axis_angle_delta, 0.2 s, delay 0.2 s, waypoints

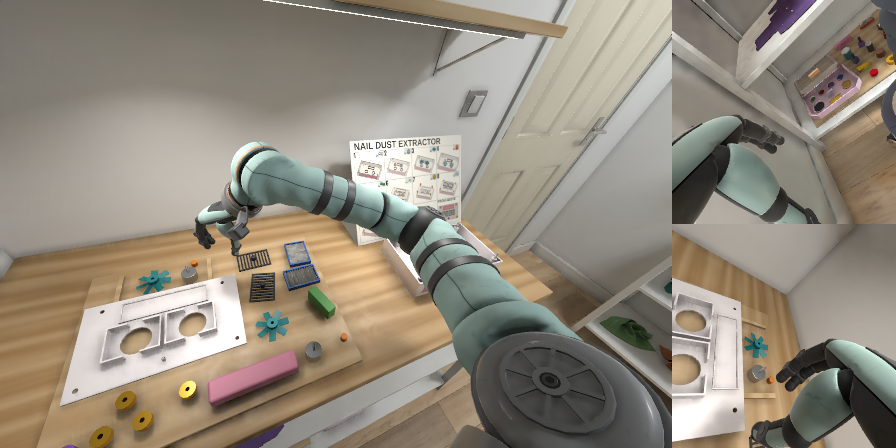R 544 -114 961, 0 0 -100, 80 60 0, 44, tips 13 11 104, 18 67 105, 3 68 105. L 70 332 469, 0 0 -100, -100 0 0, 81, tips 13 10 103, 18 -89 104, 3 -89 105. Base. Head -37 31. Camera 161 -55 1325, 58 -52 -63, -59 -80 11

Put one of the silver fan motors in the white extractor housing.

right position: 6.5 4.7 -4.5; rotation: -0.01 -0.02 1.00 10.3; gripper: 4.4; thumb: 0.0 0.0 0.0; index: 0.0 0.1 0.1; middle: 0.0 0.0 0.0
left position: 0.0 0.0 -0.1; rotation: -0.92 -0.38 -0.09 0.2
base: 0.0 0.0 0.0
head: 0.1 0.0
